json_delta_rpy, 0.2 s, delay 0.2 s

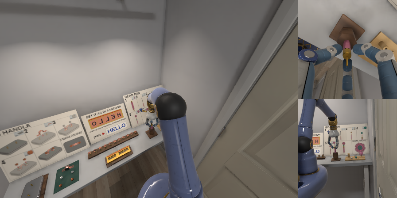R 534 21 118, 1 0 -100, 43 -90 0, 22, tips 0 -19 147, 17 10 147, -16 10 147. Base. Camera 27 136 729, 80 -14 -58, -18 -98 0

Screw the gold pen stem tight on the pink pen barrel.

{"arm": {"position": {"x": 0.0, "y": 0.3, "z": -0.3}, "rotation": {"roll": -0.5, "pitch": -0.2, "yaw": 23.2}}}
